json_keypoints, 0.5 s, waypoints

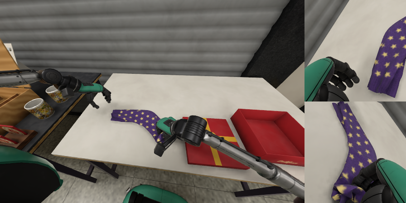R 365 46 837, 1 0 -100, 67 74 1, 15, tips 16 31 125, 21 61 125, 4 60 125, -12 63 121, -28 60 109. L 425 373 919, 0 0 -100, -86 51 0, 44, tips 15 -17 124, 21 -76 125, 4 -76 125, -13 -77 122, -28 -78 110. Base. Head 15 37. Camera 145 23 1283, 68 21 -71, 26 -97 -4
{"right": {"points": [364.7, 45.7, 956.6, 353.6, 33.1, 836.5, 377.0, 58.8, 836.7], "thumb": [15.5, 31.0, 124.5], "index": [20.5, 60.9, 124.8], "middle": [4.0, 60.5, 124.7], "ring": [-12.2, 63.0, 121.3], "little": [-27.8, 60.4, 108.9]}, "left": {"points": [426.0, 373.3, 1039.3, 398.1, 389.0, 919.4, 452.7, 356.4, 919.3], "thumb": [15.1, -17.5, 124.3], "index": [21.1, -75.9, 125.3], "middle": [4.1, -76.3, 125.2], "ring": [-12.6, -76.7, 121.6], "little": [-27.9, -78.2, 109.5]}, "base": [0.0, 0.0, 0.000], "head": [0.261, 0.647]}

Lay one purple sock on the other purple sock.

{"right": {"points": [370.4, 51.6, 960.6, 363.4, 44.0, 840.7, 376.7, 59.0, 840.6], "thumb": [15.0, 39.7, 123.8], "index": [21.4, 51.9, 125.3], "middle": [4.0, 52.6, 125.0], "ring": [-12.6, 55.3, 121.3], "little": [-27.9, 51.6, 108.9]}, "left": {"points": [426.8, 381.6, 1045.9, 404.9, 405.4, 926.0, 445.6, 356.2, 925.9], "thumb": [15.0, -17.6, 124.3], "middle": [4.1, -76.4, 125.2], "ring": [-12.5, -76.2, 121.6], "little": [-27.8, -78.3, 109.5]}}
